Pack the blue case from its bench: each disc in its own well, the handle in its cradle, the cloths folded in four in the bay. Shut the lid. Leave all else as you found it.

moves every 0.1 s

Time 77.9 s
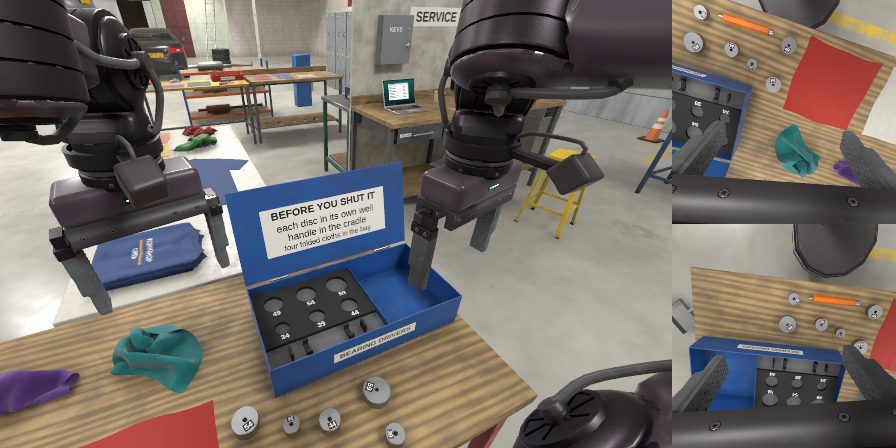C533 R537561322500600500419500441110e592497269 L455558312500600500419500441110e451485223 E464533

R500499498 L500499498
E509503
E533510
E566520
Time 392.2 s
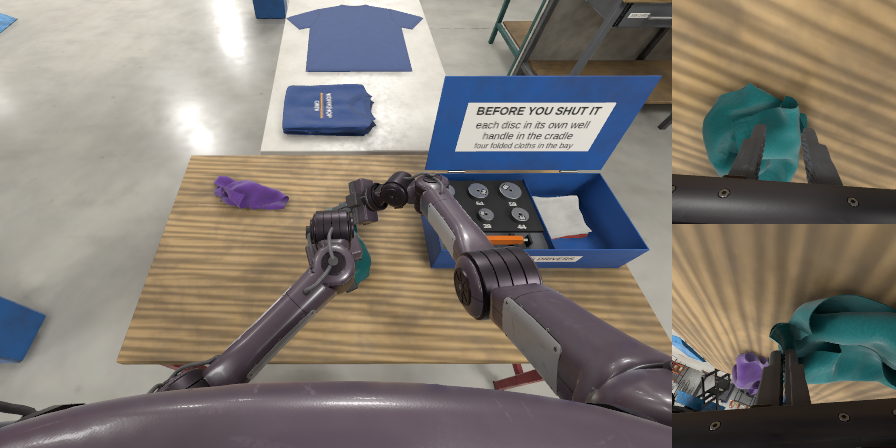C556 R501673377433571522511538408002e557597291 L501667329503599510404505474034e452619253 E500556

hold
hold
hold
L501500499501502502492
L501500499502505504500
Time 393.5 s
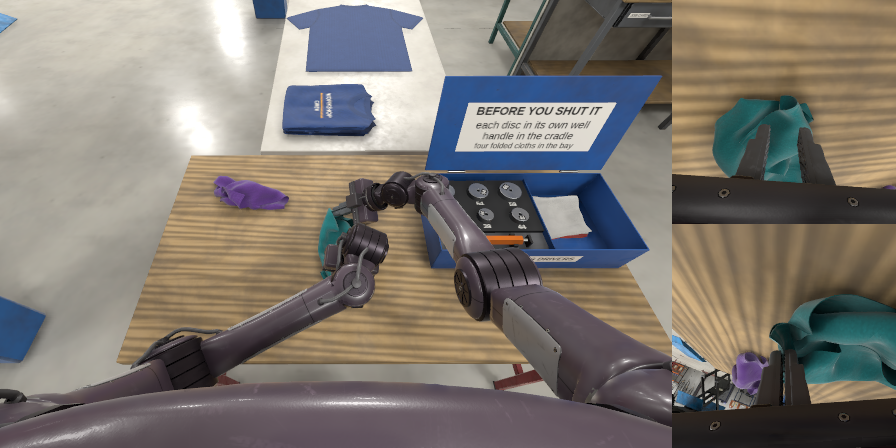C556 R501673377433571522511538408002e557597291 L505668329481596522403478509026e445616265 E500556

L503501499503513510500
L504500499502513509500
L504500499502512509500
L504500499503513510500
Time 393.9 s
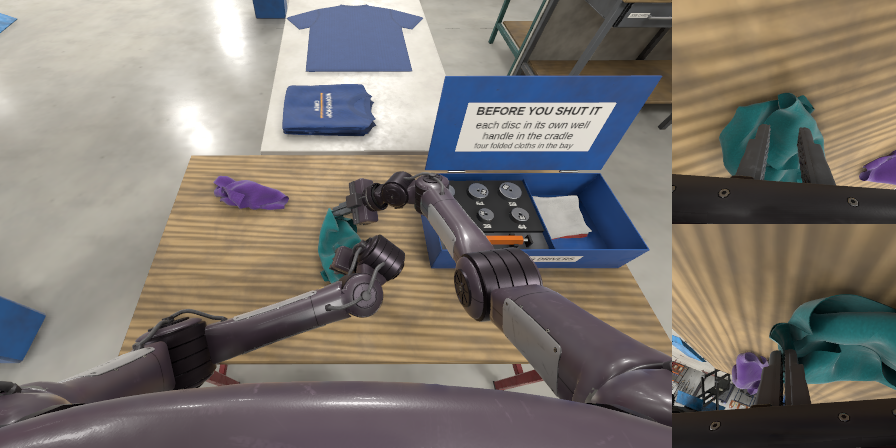C556 R501673377433571522511538408002e557598291 L507669328471591530411463526026e445613271 E500556

L505500499503513509500
L505501499503512509500
L505501498503512509500
L504500499503513510500
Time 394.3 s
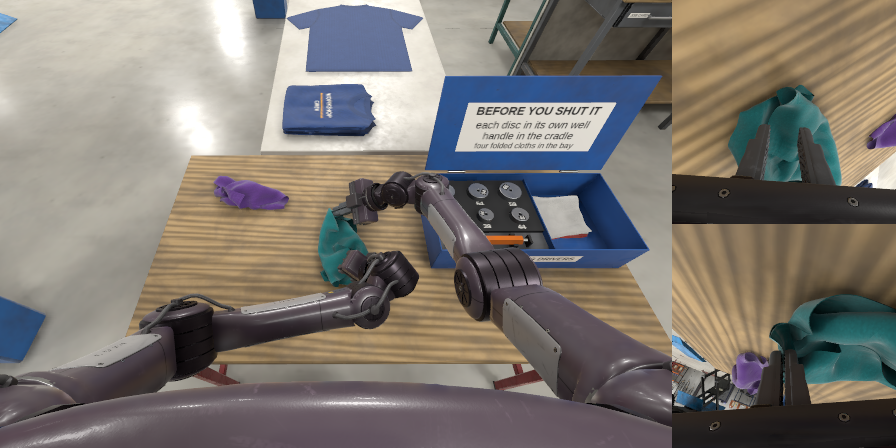C556 R501673377433571522511538408002e557598291 L509670328465584541424449540026e446610276 E500556

L504500499503513510500
L505500499503512509500
L505500499503512509500
L505500499503513509500
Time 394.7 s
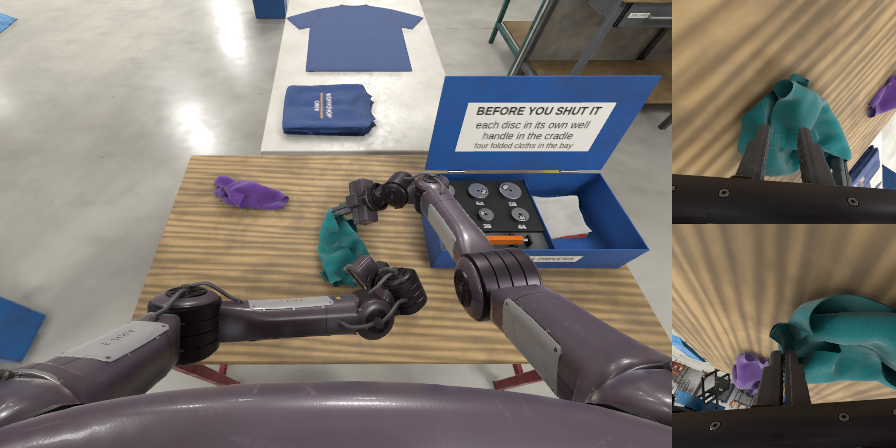C556 R501673377433571522511538408002e557598291 L511670329462577552441437550026e448607280 E500556

L505501499503513510500
L504500500503512509500
L503500500502510508500
L502501500502508506500
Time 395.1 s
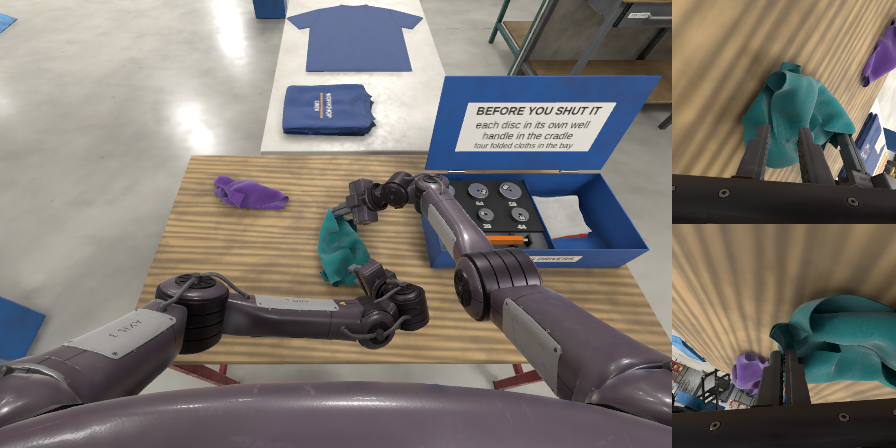C556 R501673377433571522511538408002e557598291 L513671329462569562461427557026e451604283 E500556

L500504502501505504500
L498506505
L496507506
L495507506
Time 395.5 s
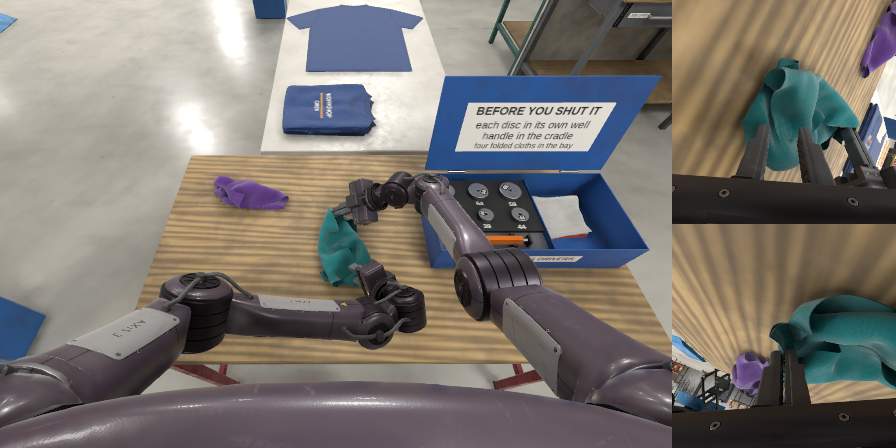C556 R501673377433571522511538408002e557598291 L513673331462567564466426558026e451604283 E500556

hold
hold
hold
L499500499
L499500499500501500510
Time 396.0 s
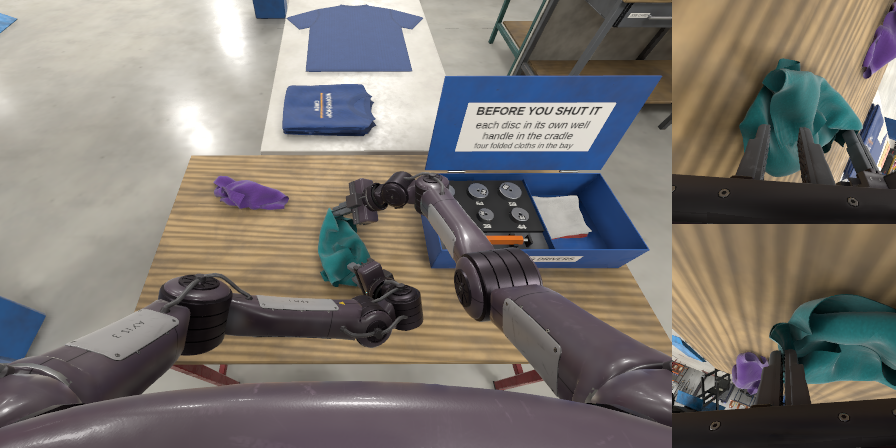C556 R501673377433571522511538408002e557598291 L512674332462567564466426558026e451605283 E500556

L499499500498500498500
L499499502495500496500
L499500503491500495500
L498500505489500494500
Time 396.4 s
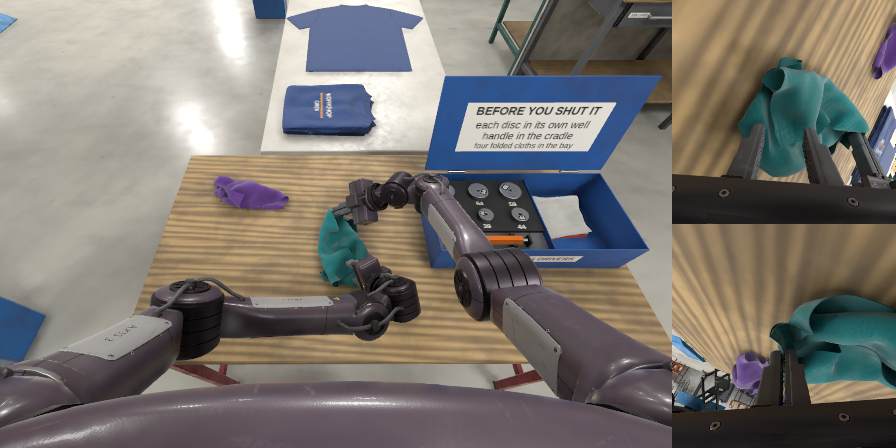C556 R501673377433571522511538408002e557598291 L512675333466574558463432563036e448607280 E500556

L498499505487500492500
L499499505486499491500
L498499506486499492500
L498499505487500492500
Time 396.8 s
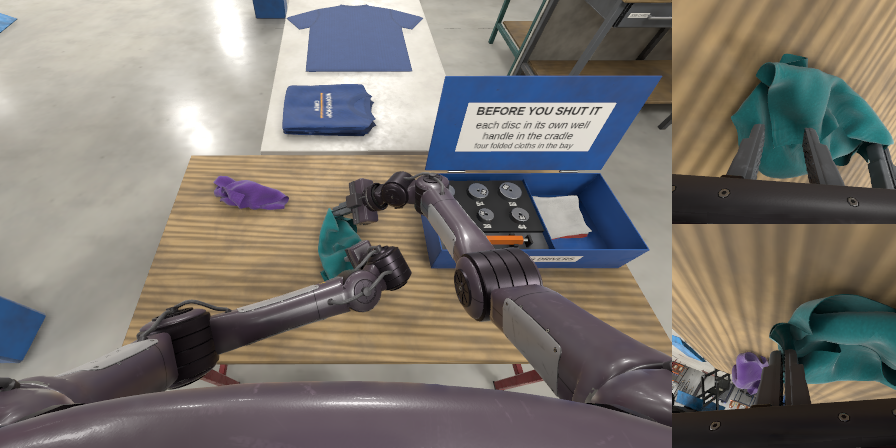C556 R501673377433571522511538408002e557597291 L512674336475588541455452575036e447612272 E500556

L498499505487500492500
L499499505487499492500
L499499503490499493500
L499501501493500495500
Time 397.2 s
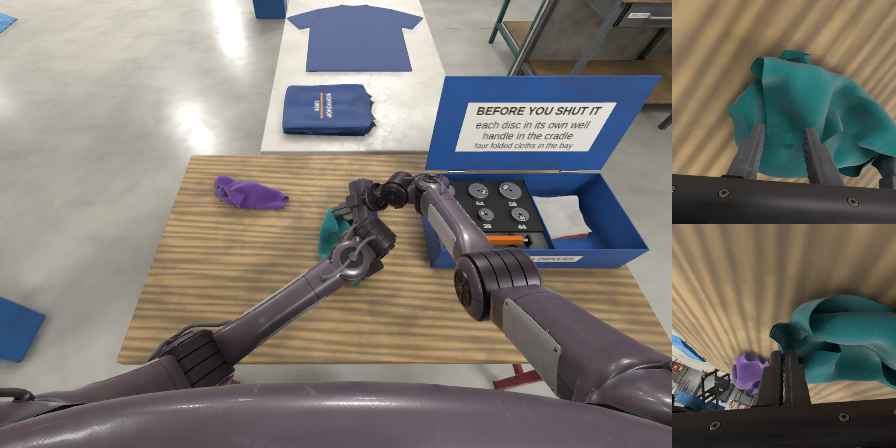C556 R501673377433571522511538408002e557597291 L511675338486596523450473582036e452615265 E500556

L499503500496500497500
L499505500
L499507500
L499507500500500500500
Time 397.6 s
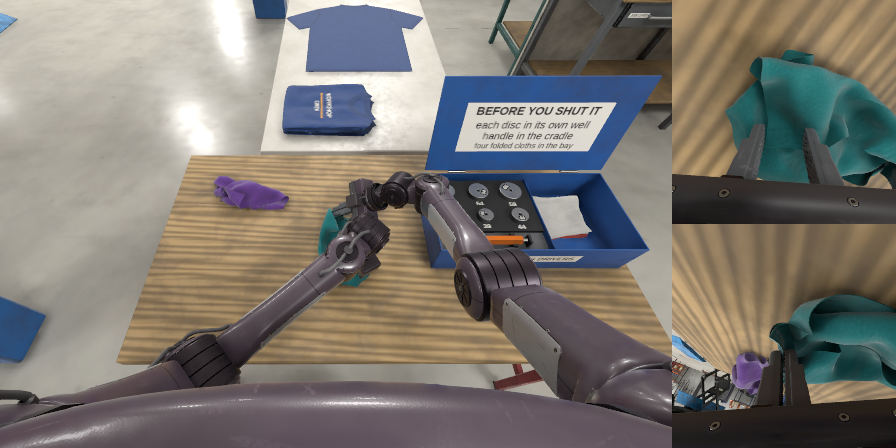C556 R501673377433571522511538408002e557598291 L511677339488597519450477583036e454616264 E500556

L500507499
L500508499
L499508499
L499507499
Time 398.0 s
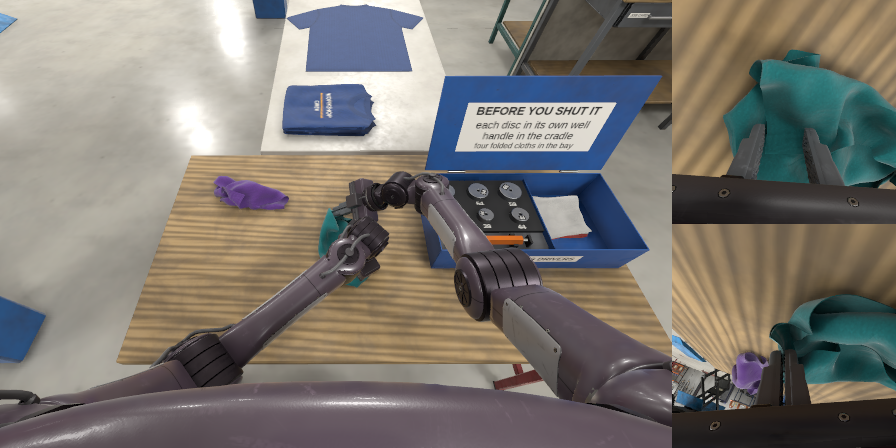C556 R501673377433571522511538408002e557598291 L511681339488597519450478583036e454615264 E500556

L499504499
hold
hold
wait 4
L498499499500500500493
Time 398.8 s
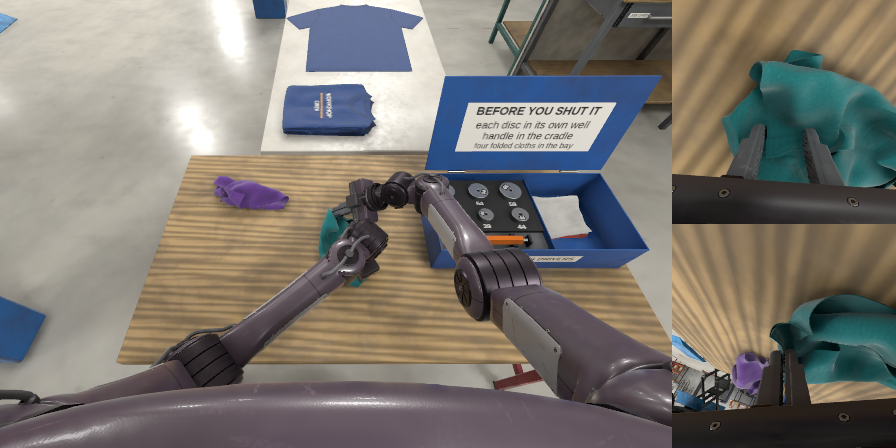C556 R501673377433571522511538408002e557598291 L511682339488597519450478583036e454615264 E500556

hold
L499500499
L500500499500500500504
hold
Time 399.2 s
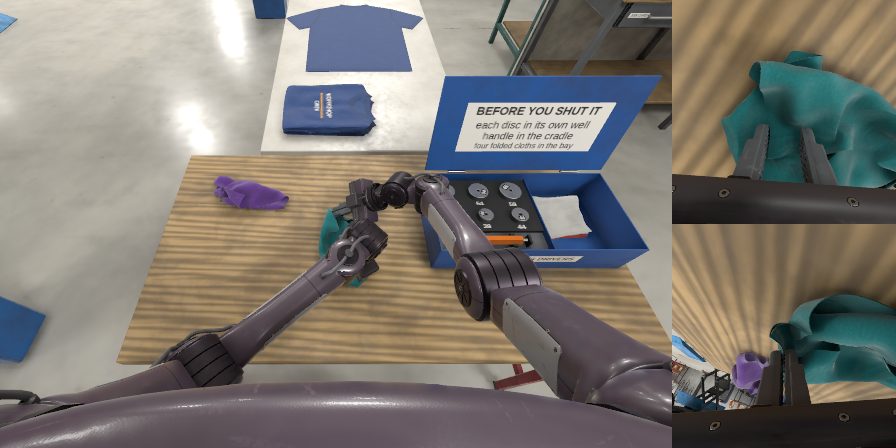C556 R501673377433571522511538408002e557598291 L511682339488597519450478583029e454615264 E500556

hold
L500499498500500500497
hold
L500500497500500500490
L501500497500500500490
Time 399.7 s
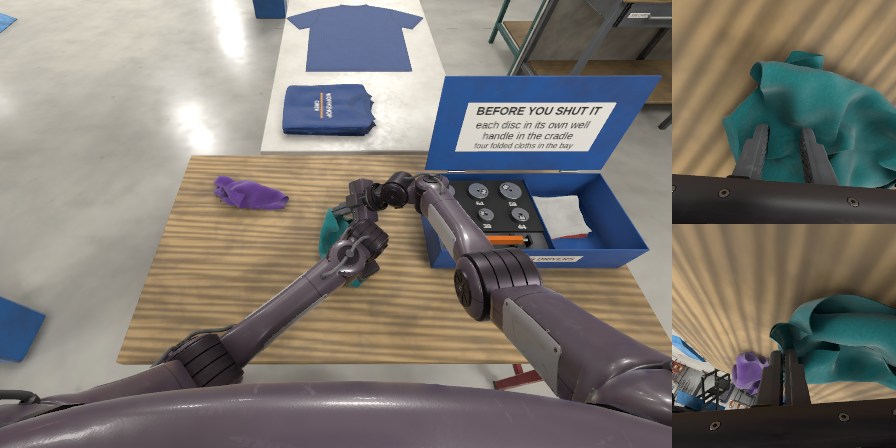C556 R501673377433571522511538408002e557598291 L511682339488597519450478583029e455616264 E500556

L501500497500500500490
L501499497501500500497
L500500496501500500492
L500500497
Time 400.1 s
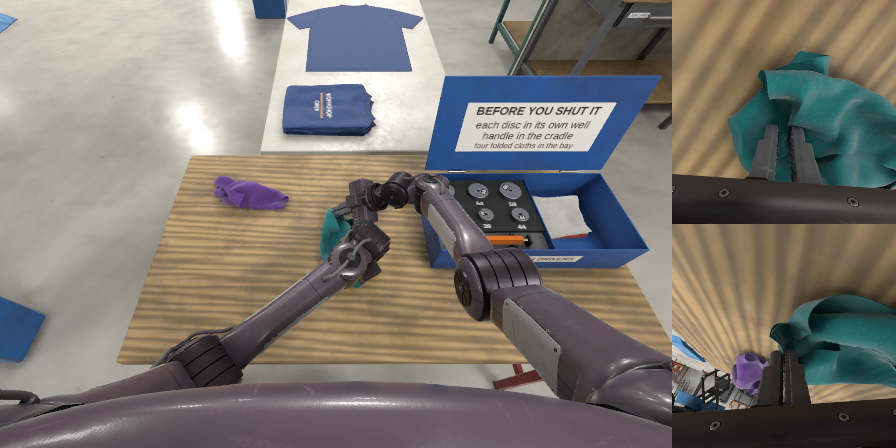C556 R501673377433571522511538408002e557598291 L512683337488597520450477583011e454616263 E500556

L501499497500500500497
L501499497
L501500497500500500495
L501500497
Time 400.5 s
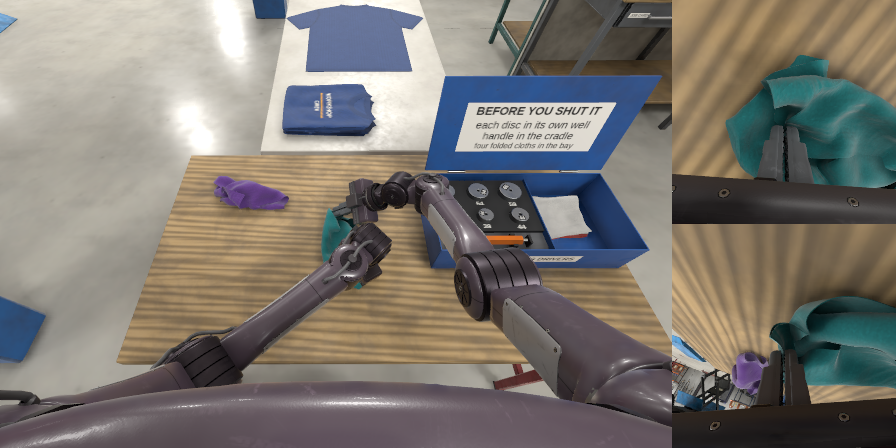C556 R501673377433571522511538408002e557598291 L512683337488597520450477583002e454616263 E500556

L500501496
L500501496
L500501497
L501501497
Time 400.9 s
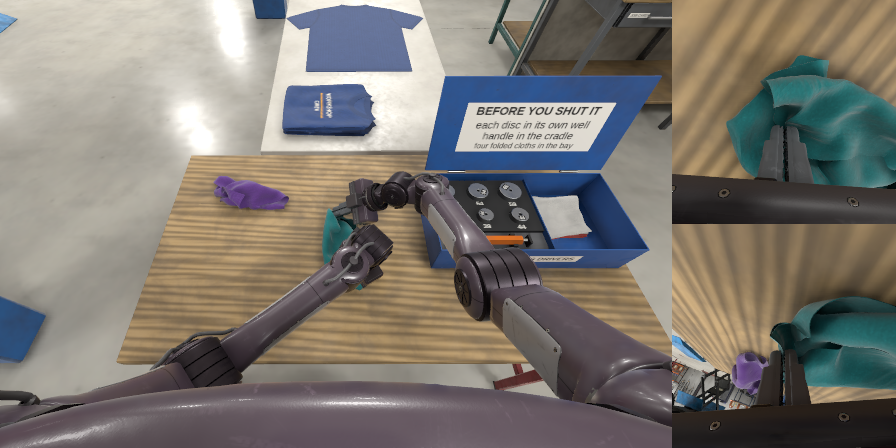C556 R501673377433571522511538408002e557597291 L513683336488597520450477583002e454616263 E500556

L501502497
hold
L499501498
hold
hold
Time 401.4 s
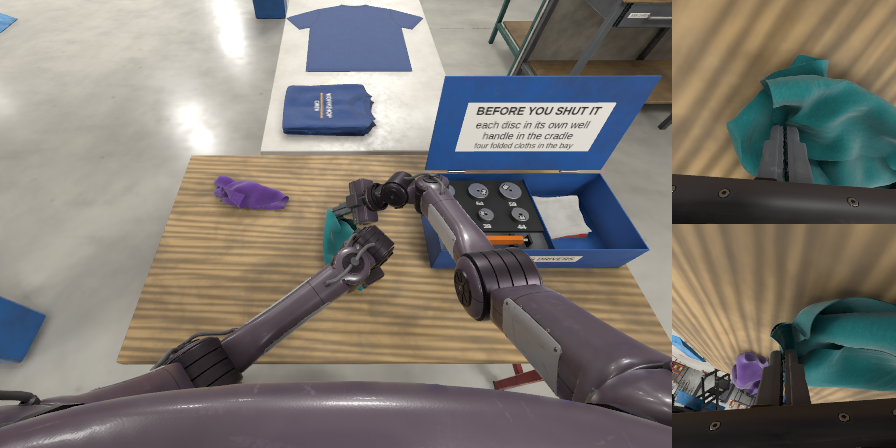C556 R501673377433571522511538408002e557597291 L513683335488597520450477583002e454616263 E500556

hold
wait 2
R500497497501500500500 L497496498500500499500
R500495497 L495490498500500497500
R501494497501501500500 L494485498501500497500
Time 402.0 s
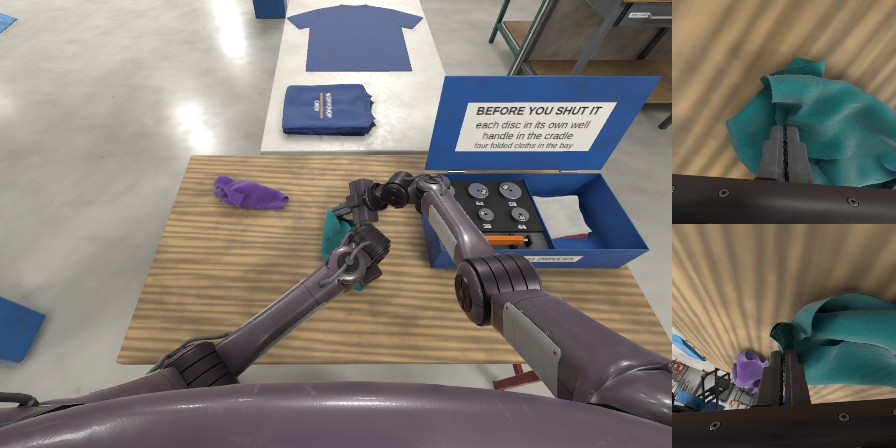C556 R501672376433571522511539409002e557599289 L512680335491598520449478583002e453617261 E500556

R501493497 L493484497502500497500
R501493495502501499500 L491484498502500497500
R501492496 L490485498502501497500
R502492496502502499500 L487485498503501495500
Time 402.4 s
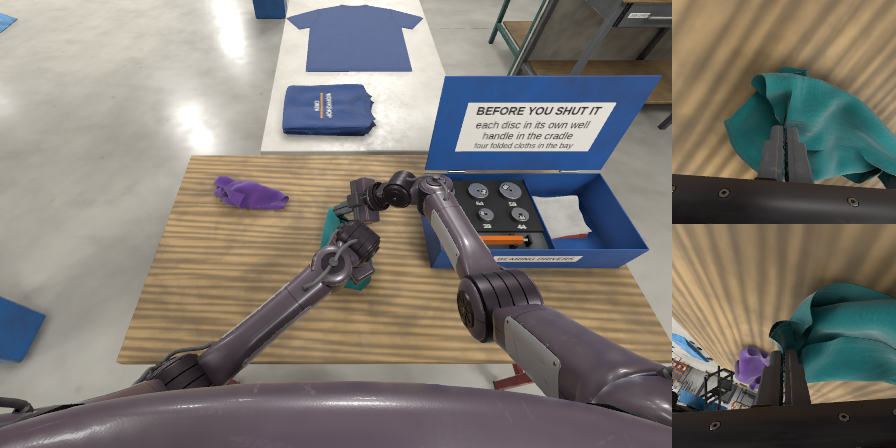C556 R502669376434571525510541409002e559603285 L508673334496597523449478583002e448618258 E500556

R502490496504503499500 L484485497504501494500
R501490495504503498500 L482485497505501494500
R501489495503503498500 L481485497505500494500
R502489495503504499500 L481485497505500494500
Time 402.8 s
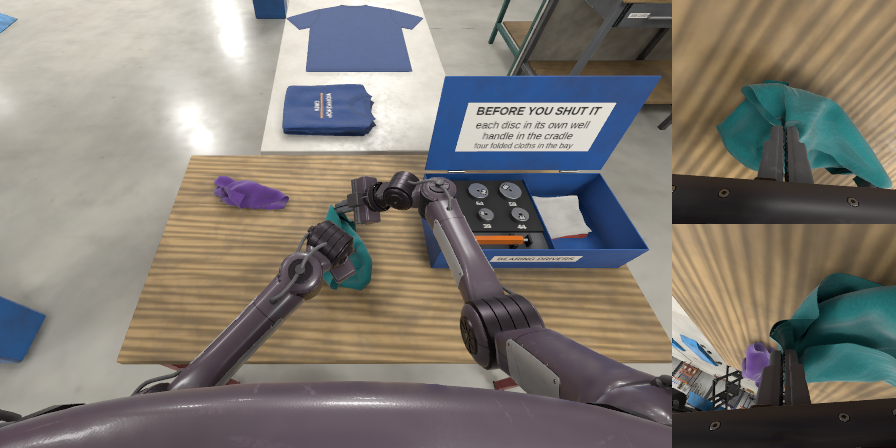C556 R503665374437571532507546411002e560609278 L501666334505595530447477582002e441620248 E500556

R503490495503504499500 L482486497505501494500
R503491496503503499500 L484488497504501495500
R502493496503502499500 L488490498503500496500
R501496497 L493494499
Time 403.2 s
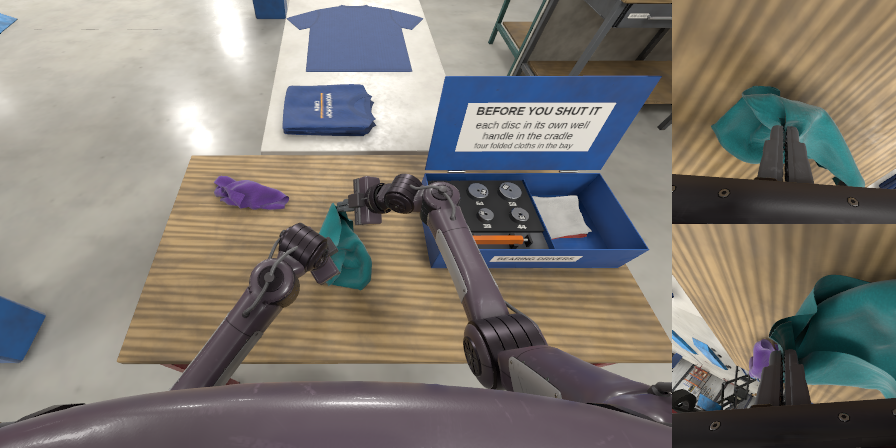C556 R504662373440571537504549413002e561612272 L494662333512593535446476581002e438621239 E500556

R500498499
L500500499500500500500
hold
R499499498
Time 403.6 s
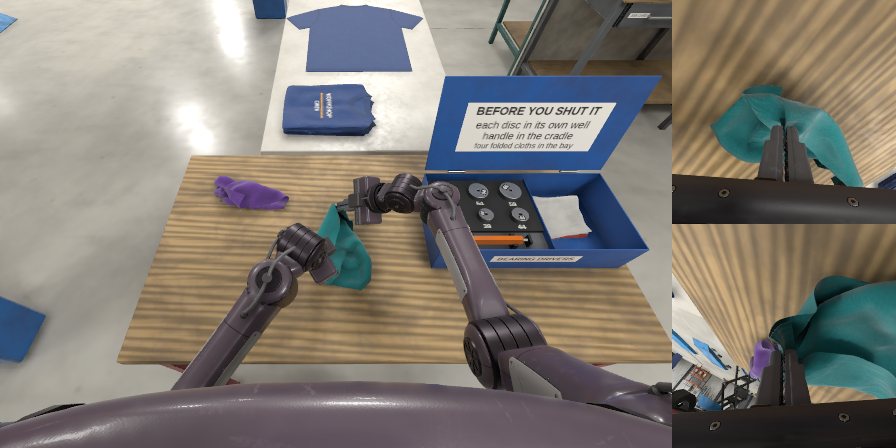C556 R504661373440571537504549413002e561612271 L494662333512593535446476581002e438621237 E500556

hold
hold
L501499499
hold
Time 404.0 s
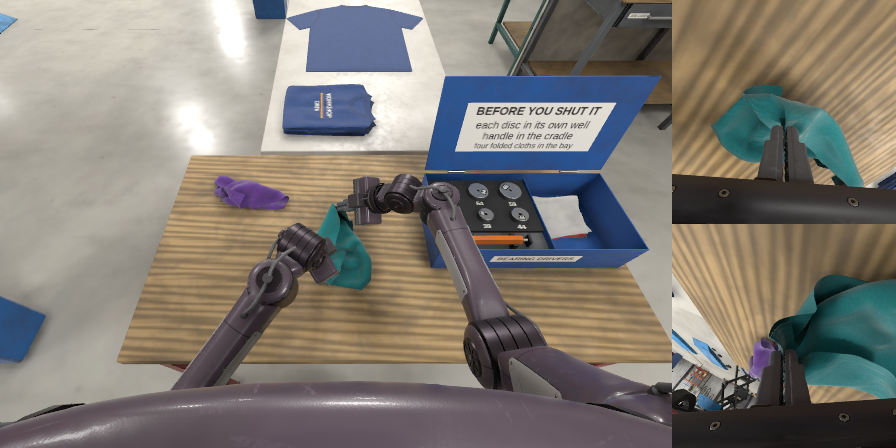C556 R504661373440571537504549413002e561613272 L494661333512593535446476581002e438621238 E500556

hold
hold
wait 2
Le498499504
Le495499507
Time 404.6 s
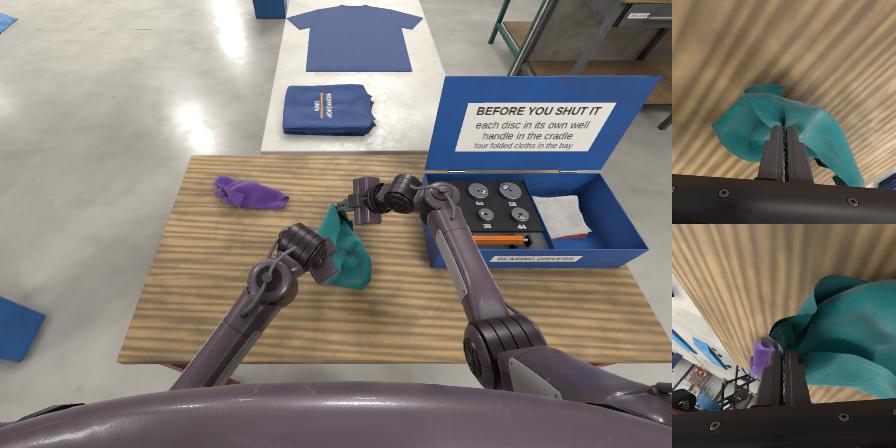C556 R504661373440571537504549413002e561613272 L494662333512593535446476581002e438621238 E500556

Le494499509
L500500499e495498511
Le495498512
Le495498514
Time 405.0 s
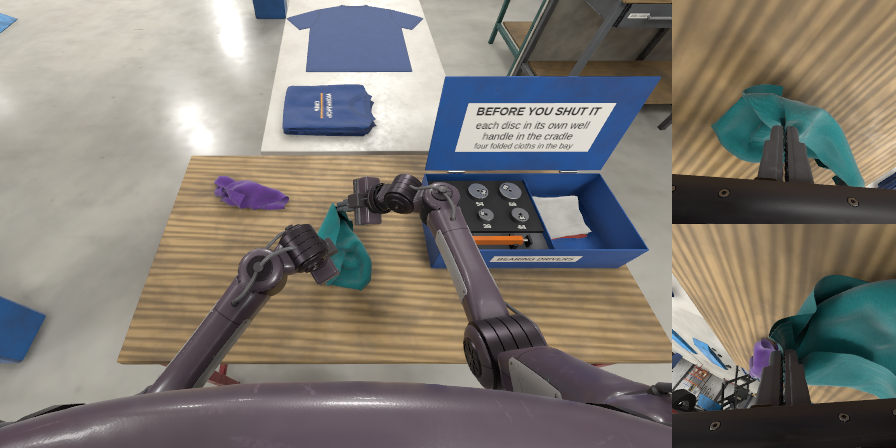C556 R504662373440571537504549413002e561613271 L494662333512593536446476581002e434620243 E500556

Le495497515
Le494496517
Le493495519
Le492494522
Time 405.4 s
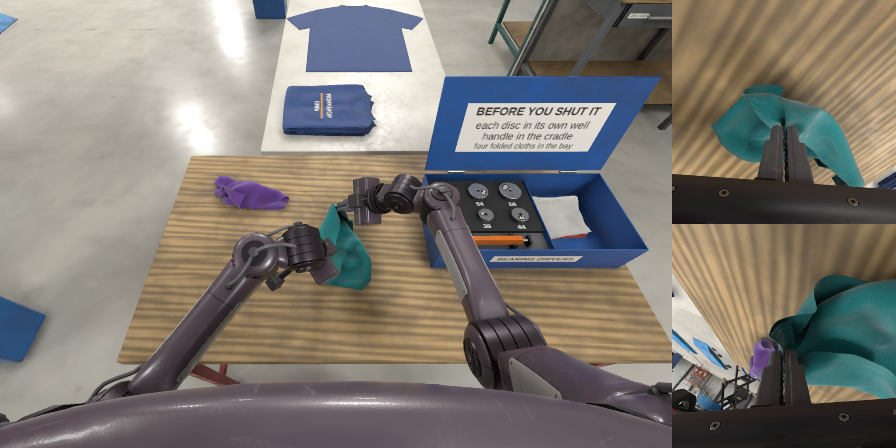C556 R504662373440571537504549413002e561613271 L494662333512593536446476581002e429619250 E500556

L500499499e490492524
Le489490526
R500498499 L499498499500500499500e487488524
R500495497502501499500 L494495500501501497500e484491512
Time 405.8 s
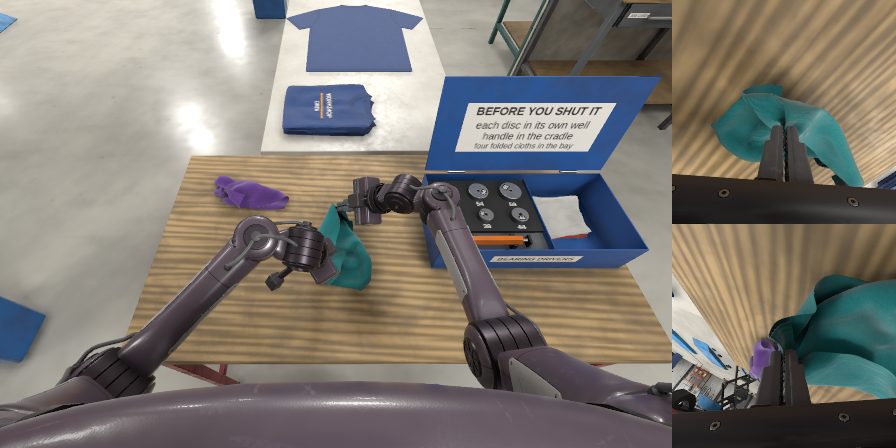C556 R504662373440571537504549413002e561613271 L494661333513592536446476581002e423614260 E500556

R500490495503503498500 L488491501502501494500e480493499
R500485493505504497500 L481486502504501491500
R500482492506505496500 L476482503505502489500
R500482491506505496500 L474481505505503489500
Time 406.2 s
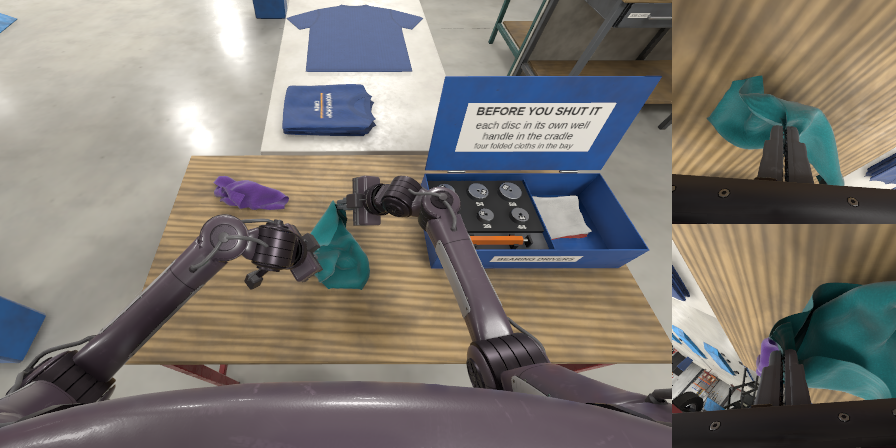C556 R504656370445570545501555416002e562616264 L487656334525588540446478581002e411610256 E500556

R501481492507505496500e501507482 L475481505505503489500
R502481493507506496500 L476481505506502488500
R500480492507506496500 L476480505506502488500
R500479492507505496500 L476479507505502489500
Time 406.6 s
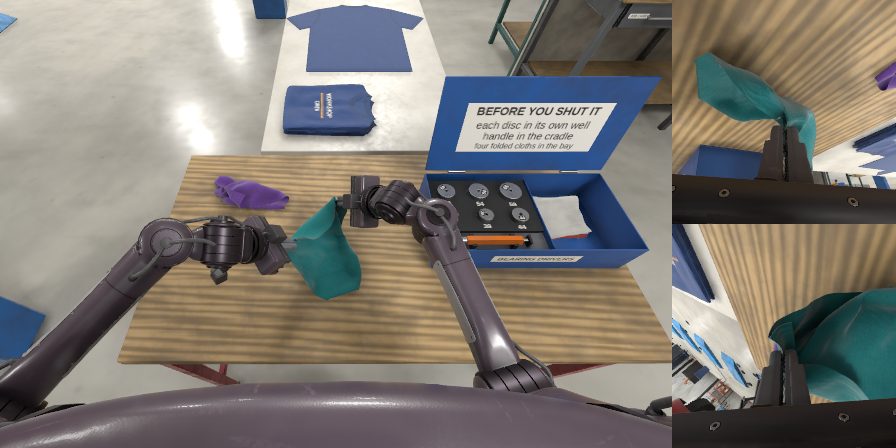C556 R505647368454568557498563422002e565619256 L476648337541579546445481582002e398603247 E500556

R499479491506505496500 L478478509504503489500
R498478491506507496500 L481477511504503490500
R497476491506507495500 L482477512503503490500
R497475490506507495500 L483476513503504490500
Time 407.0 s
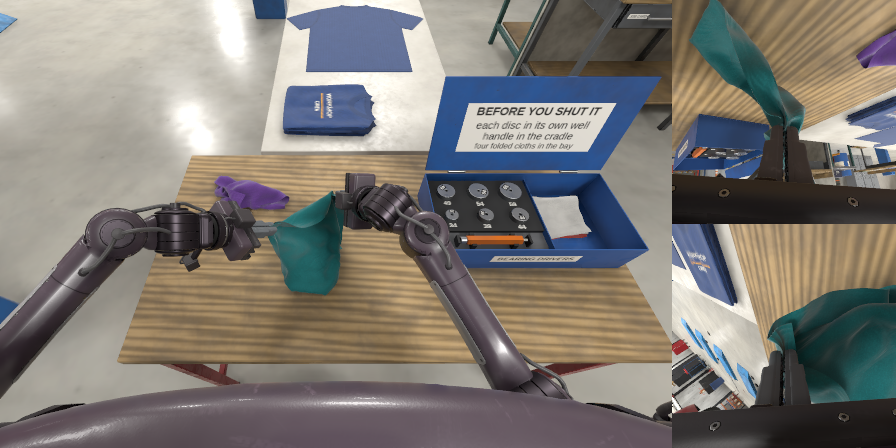C556 R504638364465566567496570429002e570619252 L466638342555569548446485583002e391597244 E500556

R497475490506507495500 L484476514503504491500
R497475489506507495500 L484476514503504491500
R496475489506507495500 L484475514503504490500
R496475490506507495500 L483475514503504490500e494490510
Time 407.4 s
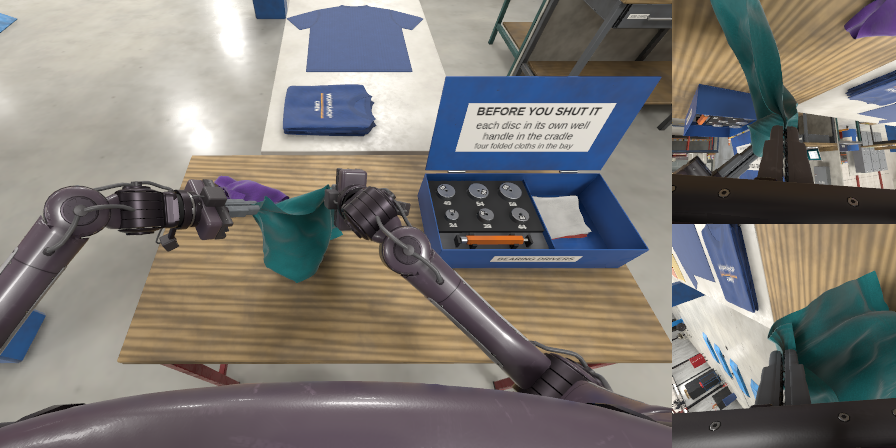C556 R501627359477562575495576436002e579615259 L459627349567557547450489586002e388594246 E500556

R497476490505507495500 L484476513502504491500
R498481491504506496500 L487480511502503493500
R499486493503504497500 L491485507502502494500
R500492496502502499500 L496491503
